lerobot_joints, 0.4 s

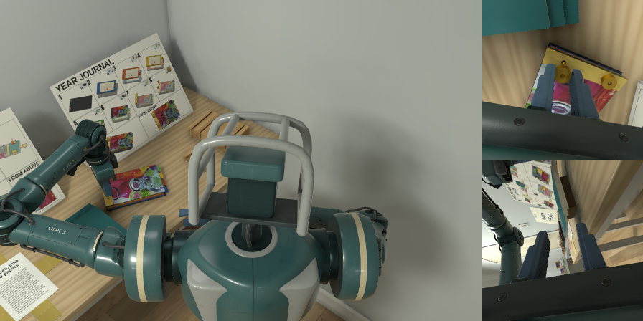R joints 49 23 -77 121 -123 24 84, 294 166 64, 0 99 -17, 6 -17 -98, 34. L joints 106 78 -100 107 -85 94 149, 403 399 63, 0 0 -100, 87 50 0, 19. Torso joints 250. Base. Camera -556 30 1071, 73 -1 -68, -1 -100 0
{"right_j1.pos": 49.3, "right_j2.pos": 23.1, "right_j3.pos": -77.0, "right_j4.pos": 121.2, "right_j5.pos": -122.5, "right_j6.pos": 23.9, "right_j7.pos": 84.4, "right_grip.pos": 30, "left_j1.pos": 106.5, "left_j2.pos": 77.8, "left_j3.pos": -100.3, "left_j4.pos": 107.1, "left_j5.pos": -84.7, "left_j6.pos": 94.5, "left_j7.pos": 149.0, "left_grip.pos": 17, "t1.pos": 249.7, "forward.pos": 0.0, "left.pos": 0.0, "turn_left.pos": 0.0}

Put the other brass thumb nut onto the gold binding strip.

{"right_j1.pos": 49.3, "right_j2.pos": 23.1, "right_j3.pos": -77.0, "right_j4.pos": 121.3, "right_j5.pos": -122.5, "right_j6.pos": 23.9, "right_j7.pos": 84.4, "right_grip.pos": 30, "left_j1.pos": 105.6, "left_j2.pos": 78.0, "left_j3.pos": -100.0, "left_j4.pos": 107.2, "left_j5.pos": -85.1, "left_j6.pos": 93.9, "left_j7.pos": 159.6, "left_grip.pos": 0, "t1.pos": 249.7, "forward.pos": -0.2, "left.pos": -0.1, "turn_left.pos": 0.0}
